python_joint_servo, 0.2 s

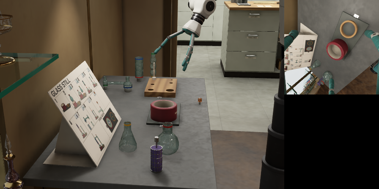R joints 69 94 -91 123 -101 37 42, 432 -304 229, 47 30 -83, -88 25 -41, 175, tips 0 -96 200, 83 48 200, -83 48 200. Torso joints 450. Base. Camera 510 1367 648, 4 -94 -33, -100 -4 -1
arm.servo_j([1.208, 1.636, -1.593, 2.153, -1.771, 0.645, 0.732])
arm.gripper.move(0.175)
arm.move_thumb(0.000, -0.096, 0.200)
arm.move_index(0.083, 0.048, 0.200)
arm.move_middle(-0.083, 0.048, 0.200)
torso.move(0.450)
base.move(0.000, 0.000, 0.000)

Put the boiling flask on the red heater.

arm.servo_j([1.285, 1.534, -1.502, 2.128, -1.792, 0.895, 1.139])
